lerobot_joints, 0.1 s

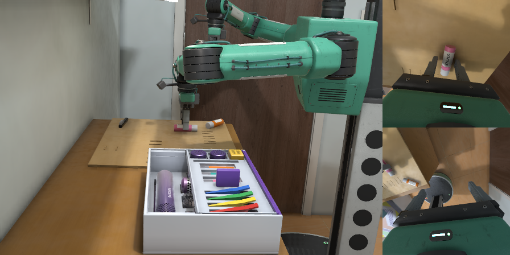R joints 98 58 -77 123 -76 103 -112, 458 -254 242, 0 0 -100, 0 -100 0, 110. L joints 87 27 -98 106 84 -82 92, 523 59 36, 0 0 -100, 22 -98 0, 44. Torso joints 564. Base. Camera 338 1508 448, 11 -95 -28, -99 -12 5
{"right_j1.pos": 97.9, "right_j2.pos": 57.5, "right_j3.pos": -77.5, "right_j4.pos": 123.1, "right_j5.pos": -76.2, "right_j6.pos": 103.4, "right_j7.pos": -112.5, "right_grip.pos": 100, "left_j1.pos": 87.1, "left_j2.pos": 27.2, "left_j3.pos": -98.4, "left_j4.pos": 106.3, "left_j5.pos": 84.5, "left_j6.pos": -81.6, "left_j7.pos": 92.2, "left_grip.pos": 40, "t1.pos": 564.3, "forward.pos": 0.0, "left.pos": 0.0, "turn_left.pos": 0.0}

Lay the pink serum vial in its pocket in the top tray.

{"right_j1.pos": 97.5, "right_j2.pos": 57.7, "right_j3.pos": -77.7, "right_j4.pos": 123.3, "right_j5.pos": -76.6, "right_j6.pos": 103.0, "right_j7.pos": -112.5, "right_grip.pos": 100, "left_j1.pos": 86.4, "left_j2.pos": 27.0, "left_j3.pos": -99.3, "left_j4.pos": 106.0, "left_j5.pos": 83.4, "left_j6.pos": -80.5, "left_j7.pos": 92.2, "left_grip.pos": 40, "t1.pos": 568.6, "forward.pos": 0.0, "left.pos": 0.0, "turn_left.pos": 0.0}
